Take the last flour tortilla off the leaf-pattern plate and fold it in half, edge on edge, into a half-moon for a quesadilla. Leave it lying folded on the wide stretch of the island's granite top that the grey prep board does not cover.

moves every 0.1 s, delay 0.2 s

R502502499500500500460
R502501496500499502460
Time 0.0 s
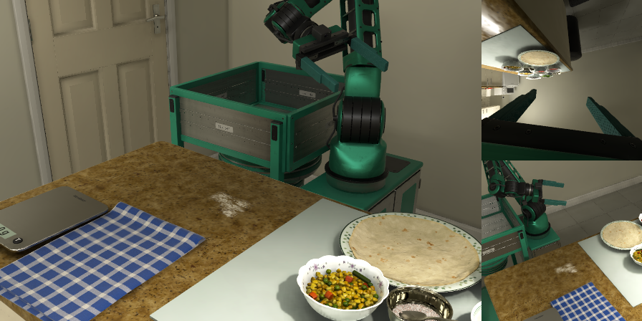C524 R569581541552529420585478548128e589532664

R503503491499498505460
R504507483498497511460
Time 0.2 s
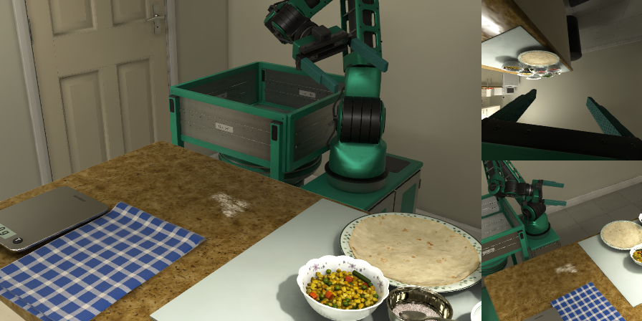C524 R569581540553530420585480549098e588532663

R505511473496495517460
R506513466496493521461
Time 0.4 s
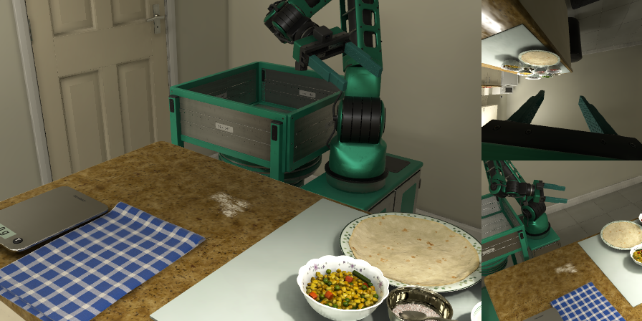C524 R570583536552534421585490551059e588530661

R506515462495492524500
R507517460495491525500
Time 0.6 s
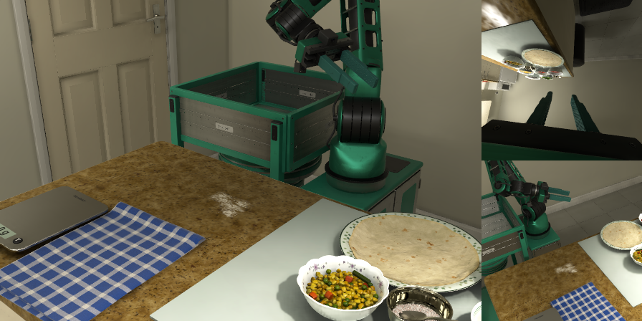C524 R571586529550539423582506556034e587527655

R506517460495491524500
R506518460496490525500
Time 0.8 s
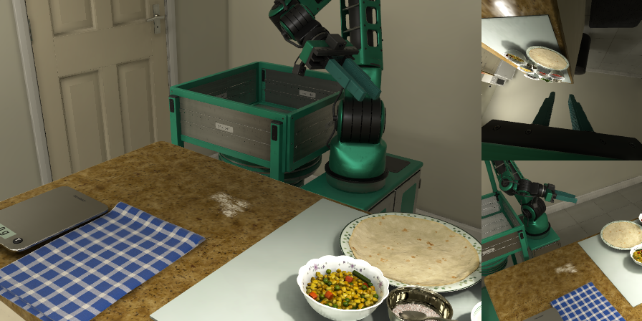C524 R572590520548545425576522562034e586524648

R506519460496489525500
R506519460496488524500
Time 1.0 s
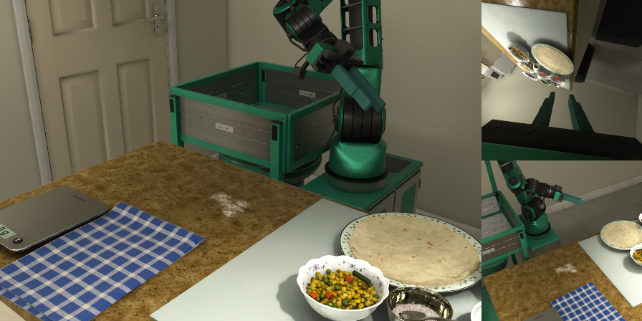C524 R573592514546550426568534565034e585521641

R506521460497487523500
R505522461497486523500
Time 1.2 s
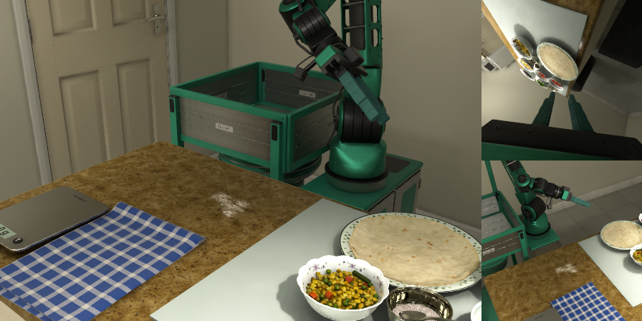C524 R574596506543555429554547570034e584519633

R505522461497486523500
R506523461498486523500
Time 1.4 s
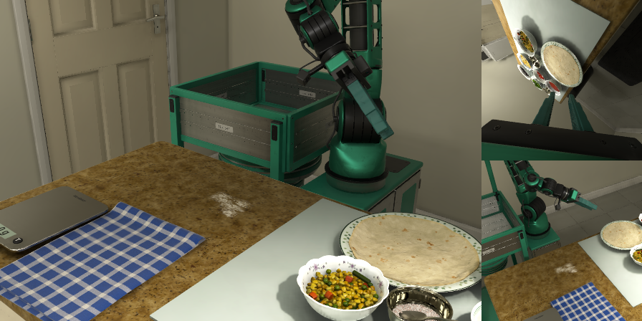C524 R576601497541561432537557573034e583517623

R506524461499485522500
R505525460499484521500
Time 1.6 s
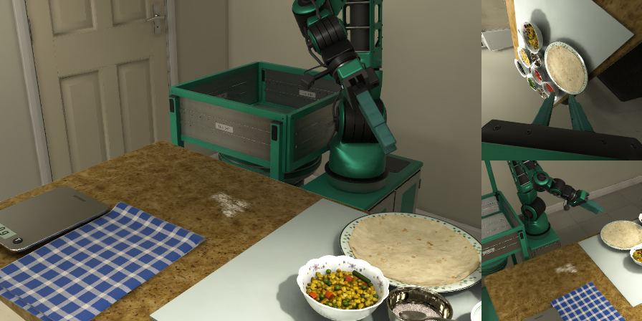C524 R577607487536568436513564575034e582515614

R505528457499483521500
R506528457499485519500
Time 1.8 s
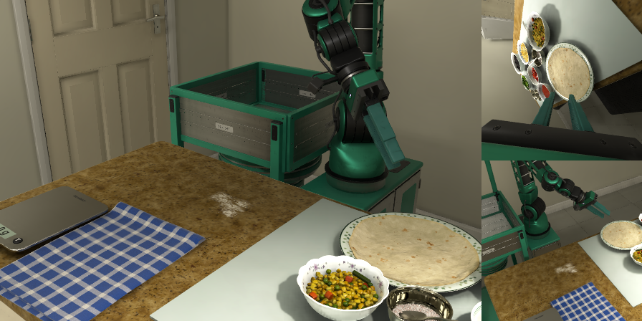C524 R578611480534571439498565576034e583515604

R506527458500487515500
R504521467500491511500
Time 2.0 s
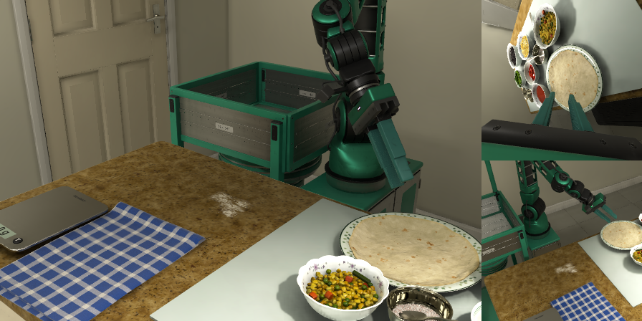C524 R580618469530576443476564573034e584515592

R503515478500495507500
R502507489499497504500
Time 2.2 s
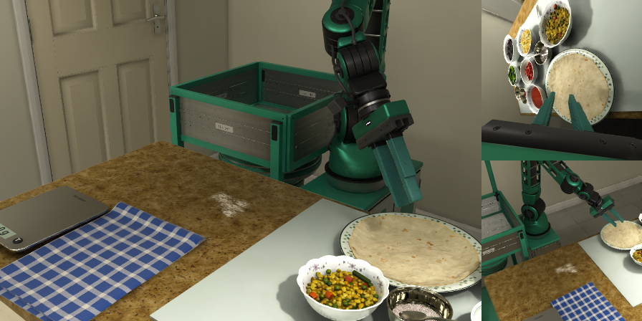C524 R580622464528578445469562572034e585517582

R501504495
hold
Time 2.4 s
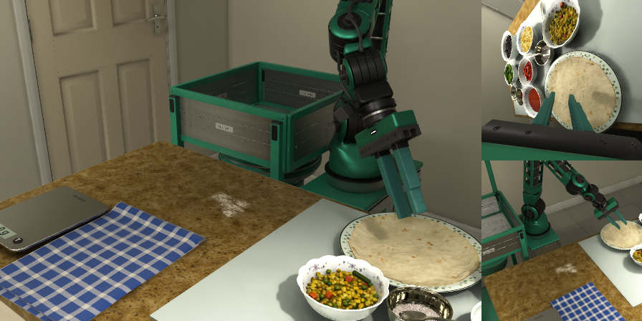C524 R581623461527579445465561571034e585517579

hold
R501501500
hold
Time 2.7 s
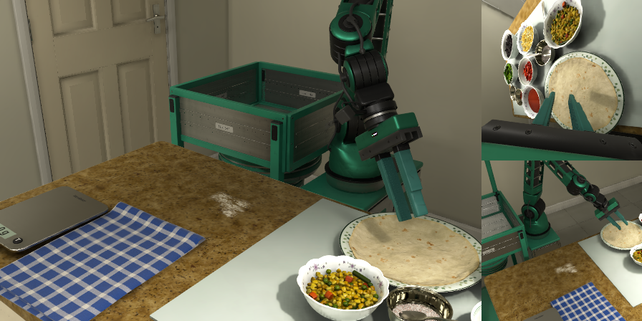C524 R581623461527579445465561571034e585517579

hold
R501502499
hold
R501502499
hold
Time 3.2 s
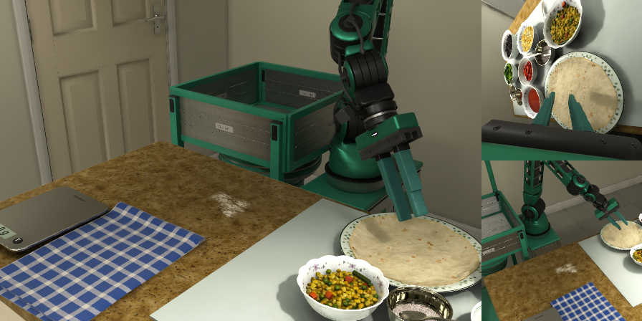C524 R581623461527579445465561571034e585517579

hold
R502505499
R502510499
R502518499
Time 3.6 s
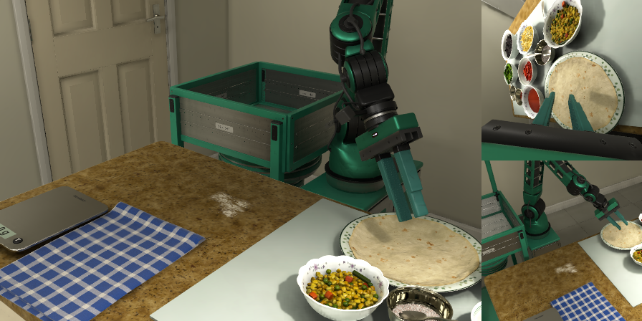C524 R581624461527579445465561571034e585517579

R502524499
R503527498
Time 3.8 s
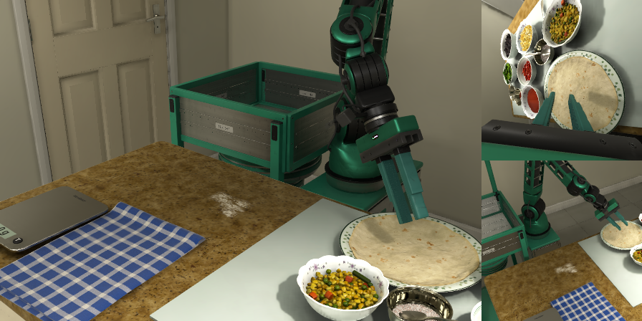C524 R581626461527579445465562570034e585518577

R503525499
R503519499
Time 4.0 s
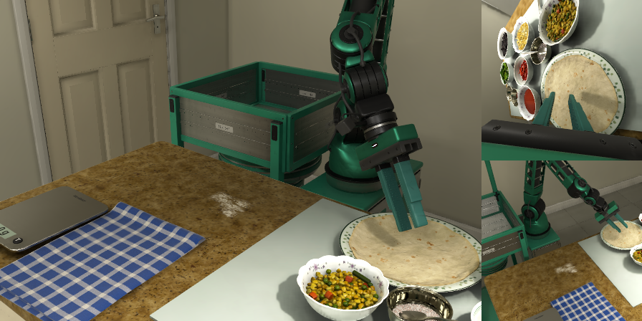C524 R582631461527579445465561571034e586518574

R502512499
R501507499
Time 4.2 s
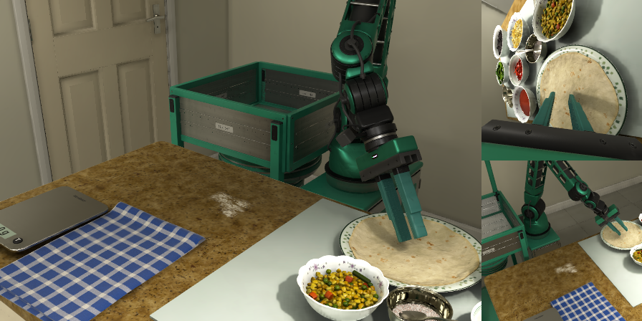C524 R582637461527579445465562570034e586519571

hold
hold
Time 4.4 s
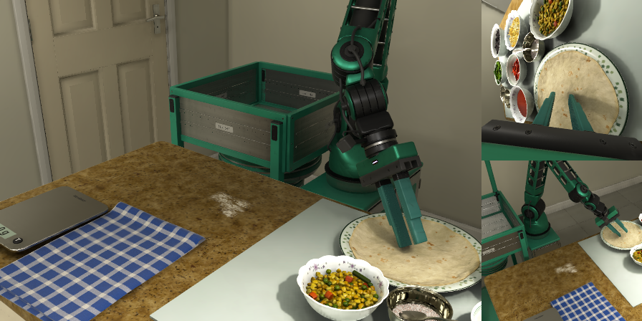C524 R582637461527579444465562570033e586519571

R500505503
R497504508
R494504514
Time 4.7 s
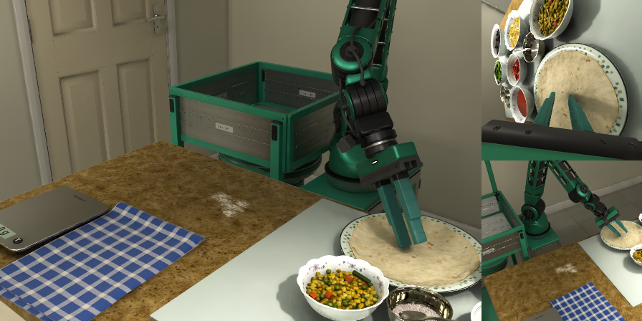C524 R582637461527579444465562570034e586519571

R492504518
R493504517
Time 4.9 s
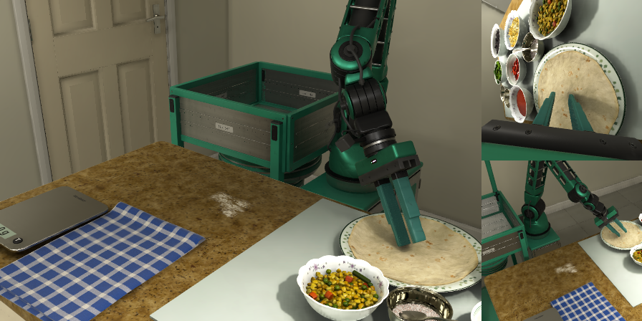C524 R581637463527579444465562570034e585519573

R495504512
hold
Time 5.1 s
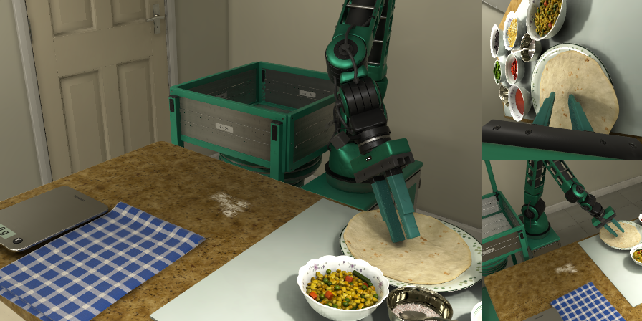C524 R579637467527578444465562570034e585518576

hold
R500504500
